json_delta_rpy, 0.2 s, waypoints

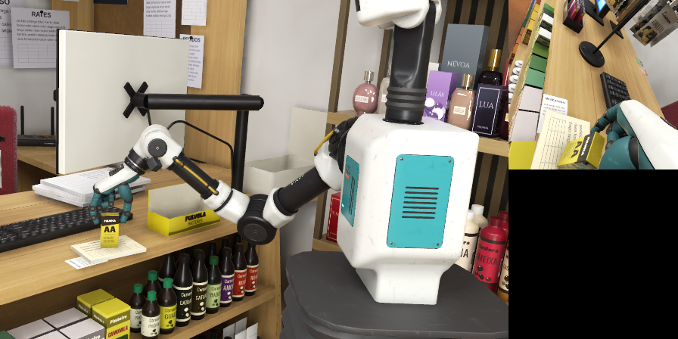R 548 -389 82, 2 -9 -100, 97 25 0, 31, tips 15 16 124, 16 78 125, 7 45 64, -10 43 56, -22 42 51. Camera 339 889 526, -10 -97 -23, -99 8 8

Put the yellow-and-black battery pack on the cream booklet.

{"arm": {"grip": 0.40, "thumb": {"thumb_x": -0.5, "thumb_y": -5.5, "thumb_z": 0.0}, "index": {"index_x": -0.4, "index_y": 5.0, "index_z": 0.0}, "middle": {"middle_x": 0.0, "middle_y": -0.6, "middle_z": 5.3}, "ring": {"ring_x": 0.0, "ring_y": -1.0, "ring_z": 5.0}, "little": {"little_x": 0.0, "little_y": -1.0, "little_z": 3.0}}}
